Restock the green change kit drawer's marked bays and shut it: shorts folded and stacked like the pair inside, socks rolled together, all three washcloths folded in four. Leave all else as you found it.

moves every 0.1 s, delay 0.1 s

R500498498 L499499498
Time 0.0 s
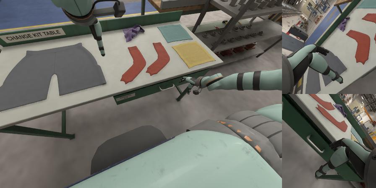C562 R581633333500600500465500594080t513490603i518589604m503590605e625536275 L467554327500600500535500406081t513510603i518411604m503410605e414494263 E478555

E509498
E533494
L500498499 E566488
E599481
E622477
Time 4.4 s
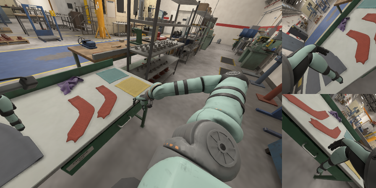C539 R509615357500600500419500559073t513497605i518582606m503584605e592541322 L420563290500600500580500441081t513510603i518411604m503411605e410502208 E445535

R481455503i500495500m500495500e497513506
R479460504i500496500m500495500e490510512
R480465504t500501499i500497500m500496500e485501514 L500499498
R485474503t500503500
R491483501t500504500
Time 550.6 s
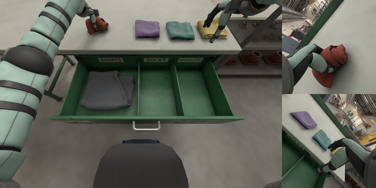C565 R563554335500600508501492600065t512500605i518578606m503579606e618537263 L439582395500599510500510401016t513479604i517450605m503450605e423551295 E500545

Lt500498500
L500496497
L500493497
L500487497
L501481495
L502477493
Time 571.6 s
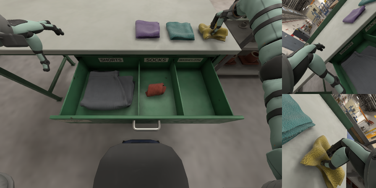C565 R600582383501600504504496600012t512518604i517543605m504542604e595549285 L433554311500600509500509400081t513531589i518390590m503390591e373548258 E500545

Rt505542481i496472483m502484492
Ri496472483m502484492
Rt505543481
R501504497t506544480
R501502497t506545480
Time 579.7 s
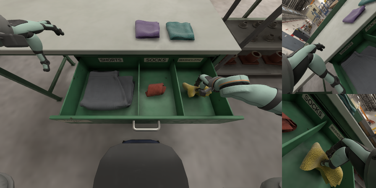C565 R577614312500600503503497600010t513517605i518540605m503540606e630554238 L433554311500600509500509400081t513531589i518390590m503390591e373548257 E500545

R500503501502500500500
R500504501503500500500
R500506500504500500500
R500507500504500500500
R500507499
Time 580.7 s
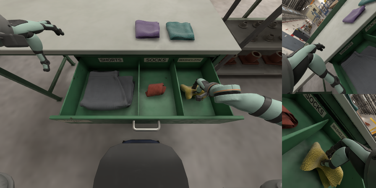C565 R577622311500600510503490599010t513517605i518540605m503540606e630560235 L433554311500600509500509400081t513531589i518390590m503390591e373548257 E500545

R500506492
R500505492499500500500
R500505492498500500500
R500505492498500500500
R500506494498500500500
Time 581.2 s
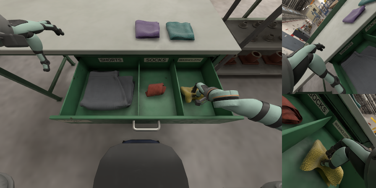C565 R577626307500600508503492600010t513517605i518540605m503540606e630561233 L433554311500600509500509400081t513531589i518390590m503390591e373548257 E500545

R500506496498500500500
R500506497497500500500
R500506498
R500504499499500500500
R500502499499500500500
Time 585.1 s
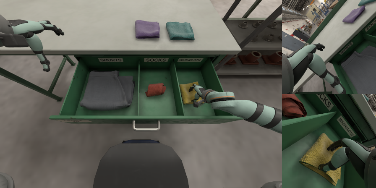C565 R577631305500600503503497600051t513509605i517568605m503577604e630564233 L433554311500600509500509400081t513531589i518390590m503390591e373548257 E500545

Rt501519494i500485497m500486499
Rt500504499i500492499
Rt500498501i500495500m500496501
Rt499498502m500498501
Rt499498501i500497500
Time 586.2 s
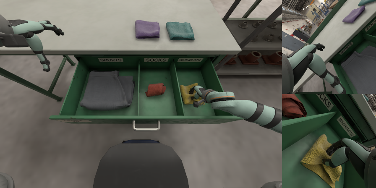C565 R577630305500600503503497600019t513524604i518553605m503558605e630563233 L433554311500600509500509400081t513531589i518390590m503390591e373548257 E500545

R500483499
R500478499
R500475499
R499474500
R499474501
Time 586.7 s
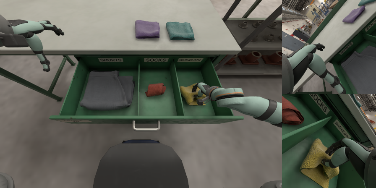C565 R577621305500600503503497600021t513522604i518553605m503558605e631556234 L433554311500600509500509400081t513531589i518390590m503390591e373548257 E500545

R499475502
R499474503i500500501
R499475504t500499501i500503501m500500501
R498475506t500493500i500510500m500505500
R498476506t500488500i500515499m500511500
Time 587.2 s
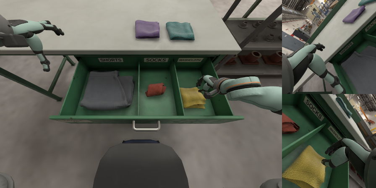C565 R576608307500600503503497600021t513522604i518554606m503558605e631546235 L433554311500600509500509400081t513531589i518390590m503390591e373548257 E500545

R499479506t500485500i500517499m500514500
R499485504
R499490502i500506500
R499494501
R500497500
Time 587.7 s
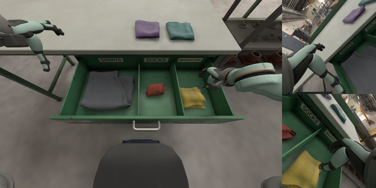C565 R576599310500600503503497600053t513507604i518572605m503572605e631542237 L433554311500600509500509400081t513531589i518390590m503390591e373548257 E500545

hold
hold
R499494500
R498488501
R497481504
R495473507t500501500i500499500
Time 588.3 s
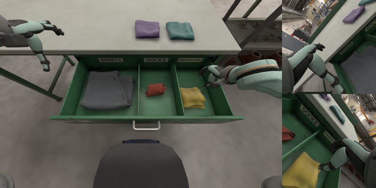C565 R575596311500600503503497600054t513506604i518573605m503573605e631541237 L433554311500600509500509400081t513531589i518390590m503390591e373548257 E500545

R494468510501500500500
R493466512501499500500m500499500
R492467514
R492469516
R491474518501500500500
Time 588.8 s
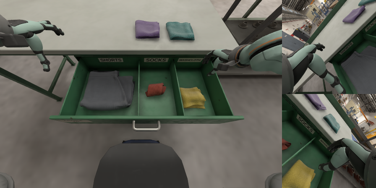C565 R572580317500600504502496600053t513507604i518572605m503572605e629540243 L433554311500600509500509400081t513531589i518390590m503390591e373548257 E500545

R491478519
R491482520
R491486522501499500500
R490488525
R489488528500500500500
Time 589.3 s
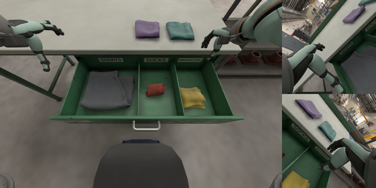C565 R567569329500600505502495600052t513507604i518572605m503572605e623543257 L433554311500600509500509400081t513531589i518390590m503390591e373548257 E500545

R489489530
R489490532
R489492533500500500500
R489493533
R490495533
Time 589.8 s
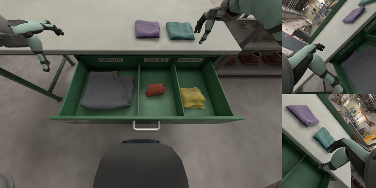C565 R561564347500600503502497600052t513507604i518572605m503572605e611545272 L433554311500600509500509400081t513531589i518390590m503390591e373548257 E500545

R492497532
R493499532
R493501531
R493504531
R494506531
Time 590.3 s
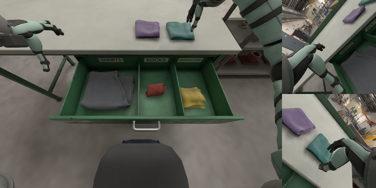C565 R557563365500600503502497600052t513507604i518572605m503572605e597546284 L433554311500600509500509400081t513531589i518390590m503390591e373548257 E500545

R496506529
R497506524
R498505516
R500503509
R501501503
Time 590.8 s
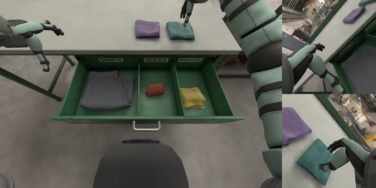C565 R554567380500600503502497600052t513507604i518572605m503572605e584545290 L433554310500600509500509400081t513531589i518390590m503390591e373548257 E500545

R501499500
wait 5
R501498498
hold
hold
R501501498
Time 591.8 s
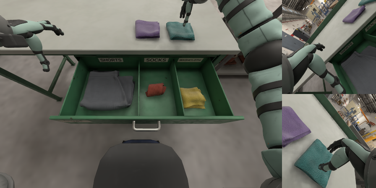C565 R554567381500600504502496600052t513507604i518572605m503572605e583545291 L433554310500600509500509400081t513531589i518390590m503390591e373548257 E500545

R501503497
R501506497
R500510497
R500513497
R500515497
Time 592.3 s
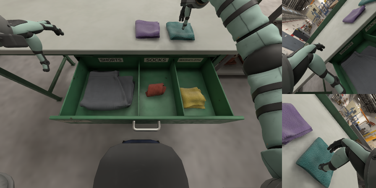C565 R554572380500600504502496600052t513507604i518572605m503572605e584547290 L433554310500600509500509400081t513531589i518390590m503390591e373548257 E500545

R501515498
R501514498500500500500
R500514498
R500511499
R501508499
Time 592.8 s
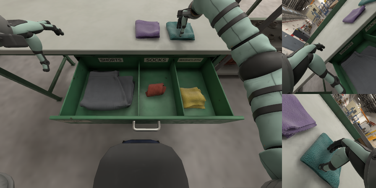C565 R554580380500600504502496600052t512507604i518572605m503572605e585552289 L433554310500600509500509400081t513531589i518390590m503390591e373548257 E500545

R501505498
hold
R501504499
hold
Ri500499500
Rt500503500i500496500m500497500
Rt500505500i500494500m500495500
hold
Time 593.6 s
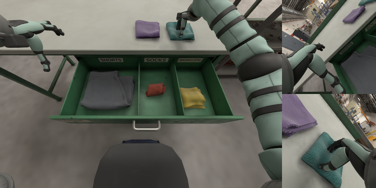C565 R555582381500600504502496600050t512508604i518571605m503571605e585554289 L433554311500600509500509400081t513531589i518390590m503390591e373549257 E500545

Rt500505500i500494500m500495500
Rt500505500i500495500m500495500
Ri500495500
Rt501505500i500495500m500495500
Ri500495500
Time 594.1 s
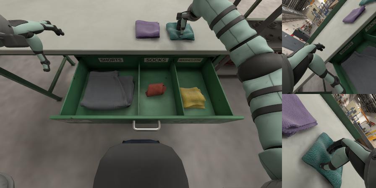C565 R555582381500600504502496600042t512510604i518566605m503565605e585554289 L433554311500600509500509400081t513531589i518390590m503390591e373548257 E500545

Rt501505500m500496500
Ri500495500m500496500
Rm500496500
Rt501505500i500495500m500496500
Ri500495500m500496500
Ri500495500m500496500
Rt500501500i500495500m500495500
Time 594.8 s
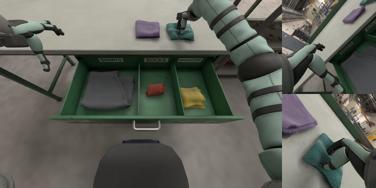C565 R555582381500600504502496600035t512512604i518560605m503560605e585554289 L433554311500600509500509400081t513531589i518390590m503390591e373548257 E500545

Ri500494500
Ri500494500m500495500
Ri500493499m500495500
Ri500493499m500495500
Ri500493499m500495500
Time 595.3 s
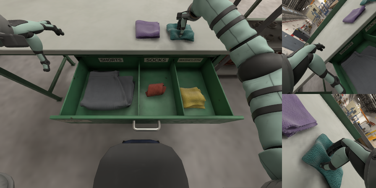C565 R555582381500600504502496600031t512511604i518555606m503555605e585553289 L433554311500600509500509400081t513531589i518390590m503390591e373548257 E500545

Ri500494500m500495500
Ri500494500m500495500
R501504499i500494500m500495500
Ri500492499m500494499
Ri500497499m500494499
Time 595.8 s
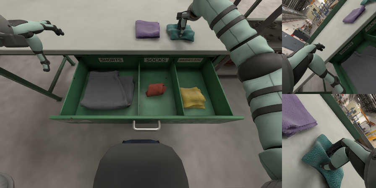C565 R555581381500600504502496600026t512511604i518549606m503549606e585553289 L433554311500600509500509400081t513531589i518390590m503390591e373548257 E500545

Rm500494499
Rt501505500i500496499m500499499
Rt502520497i499487495m501495497
Rt504534491i498478489m501490494
Rt505543484i497472484m501486492
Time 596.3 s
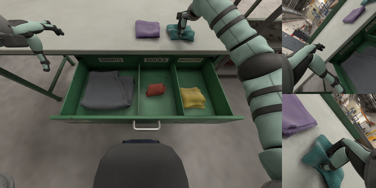C565 R554581381500600504502496600022t512511604i518545606m503547605e585553290 L433554311500600509500509400081t513531589i518390590m503390591e373548257 E500545

Rt505541484i497474485m500487493
Ri497474486m501487494
Rt505540484i497474485m501486494
Rt506541482i496472483m500485493
Rt506542482m501484493
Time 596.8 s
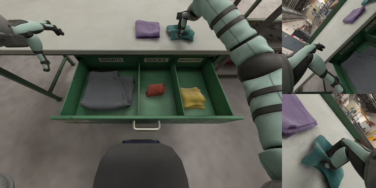C565 R554581381500600504502496600013t511516604i518541605m503543605e585553290 L433554311500600509500509400081t513531589i518390590m503390591e373548257 E500545

Rt506543481m502484492
R501503498t506544481m502484492
R501500498m502484491
R502496497t506545480m502484491
R502491496m502483491
R501486495
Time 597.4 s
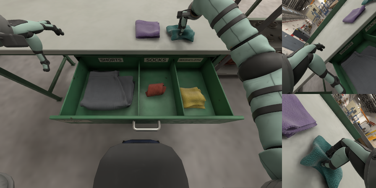C565 R555580380500600503502497600012t511516604i518540605m503541606e585553289 L433554311500600509500509400081t513531589i518390590m503390591e373548257 E500545

R501483495t507545480
R501482495m502484490
R501482495t507546479
R501483495
R502485496
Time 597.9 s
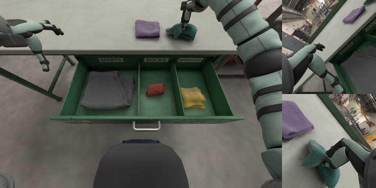C565 R555572378500600504502496600011t511516605i518540605m503541607e587549289 L433554310500600509500509400081t513531589i518390590m503390591e373548257 E500545

R501489497
R501493498
hold
R500499498
hold
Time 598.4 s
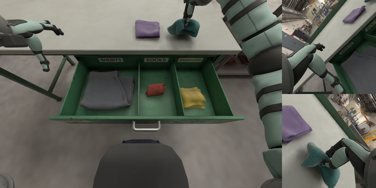C565 R555568377500600504502496600011t511516605i518540605m503541607e587547289 L433554310500600509500509400081t513531589i518390590m503390591e373548257 E500545

hold
R501497496
R502495493
R503492488
R505489484
R507488480
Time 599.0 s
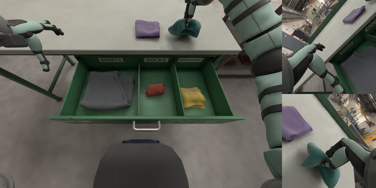C565 R556566374500600504502496600011t511516605i518540605m503541607e589547288 L433554310500600509500509400081t513531589i518390590m503390591e373548257 E500545

R508489476
R509493475e520497489
R510497475
R511499474
R511500473
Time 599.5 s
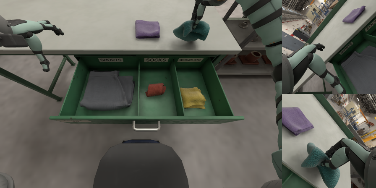C565 R560562362500600504502496600011t511516605i518540605m503541607e601546281 L433554310500600509500509400081t513531589i518390590m503390591e373548257 E500545

R512502472
R513503472
R513504473
R513504474
R512505474
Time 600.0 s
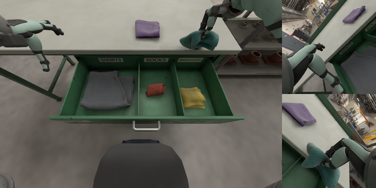C565 R566564348500600504502496600011t511516605i518540605m503541607e613546270 L433554310500600509500509400081t513531589i518390590m503390591e373548257 E500545

R511506475
R510506477
R509507479
R509509480
R508510481500500500500
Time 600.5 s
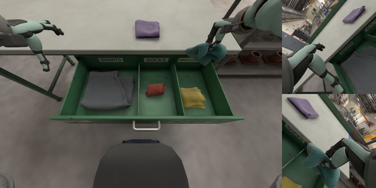C565 R572568335500600504502496600011t511516605i518540605m503541607e622544258 L433554311500600509500509400081t513531589i518390590m503390591e373548257 E500545

R507513482501500500500
R507517482502500500500
R507521482
R506523483501500500500
R506524485502500500500
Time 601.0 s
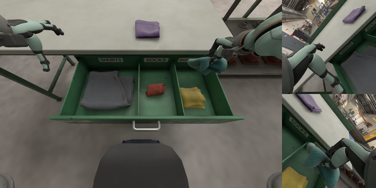C565 R575578325500600507502493600011t511516605i518540605m503541607e628542246 L433554311500600509500509400081t513531589i518390590m503390591e373548257 E500545

R505525487
R503526488501500500500
R502525490502500500500
R501524492
R500524493502500500500
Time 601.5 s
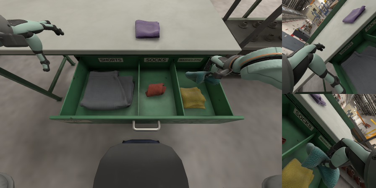C565 R578592318501600510502490600011t511516605i518540605m503541607e630543238 L433554311500600509500509400081t513531589i518390590m503390591e373548257 E500545

R500525495
R501525496502500500500
R500522496
R500518497501500500500
R500512498
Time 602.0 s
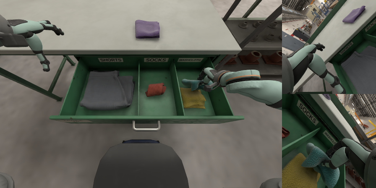C565 R578607316500599512502488599011t511517605i518540605m503541607e631552236 L433554311500600509500509400081t513531589i518390590m503390591e373548257 E500545

R500506499501500500500
R500502499
R500499499501500500500
hold
hold
